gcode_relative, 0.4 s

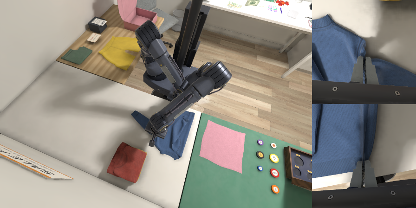R 289 70 25, 0 -7 -100, -6 -100 7, 3. L 530 37 45, 0 -5 -100, 0 -100 5, 3. Base. Camera 770 96 864, -47 -14 -87, -39 92 6

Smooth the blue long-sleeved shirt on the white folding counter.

T1 G91 G1 X0.3 Y7.3 Z6.3 A-6.5 B0.7 C0.5 S5.6
T2 G91 G1 X0.2 Y22.8 Z13.2 A-4.4 B0.1 C0.1 S1.6
